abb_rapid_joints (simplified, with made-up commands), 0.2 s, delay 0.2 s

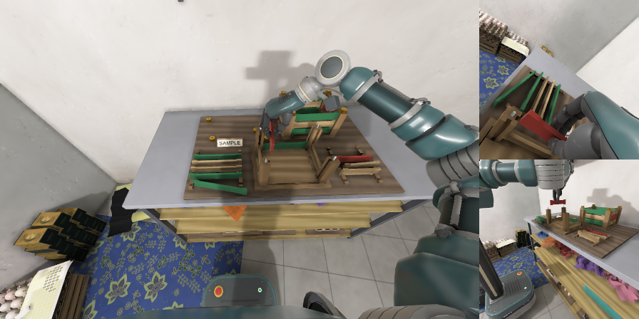R joints 85 53 -73 96 115 -73 -44, 521 -138 1006, 1 7 -100, 9 99 7, 3, tips 15 38 124, 23 56 125, 7 55 125, -10 42 56, -22 42 51. Torso joints 638. Base. Camera 130 -29 1356, 63 0 -78, -2 -100 -2
MoveAbsJ [85.0,53.5,-73.1,96.4,114.9,-73.3,-43.7], v10, fine, tool0;
g_MoveTo 3.2;
Set_thumb [15.1,37.6,124.0];
Set_index [23.4,56.2,125.1];
Set_middle [6.5,55.4,125.4];
Set_ring [-10.5,42.3,56.4];
Set_little [-22.0,41.9,51.1];
Set_torso [638.4];
Set_base [0.0,0.0,0.0];

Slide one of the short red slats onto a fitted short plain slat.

MoveAbsJ [82.9,50.2,-73.3,95.9,114.8,-73.1,-47.0], v80, fine, tool0;
g_MoveTo 0.5;
Set_thumb [16.0,50.8,119.1];
Set_index [22.3,50.9,123.5];
Set_middle [5.9,48.0,121.7];
Set_ring [-10.3,42.1,56.5];
Set_little [-21.2,41.2,51.5];
Set_base [0.2,0.0,0.0];
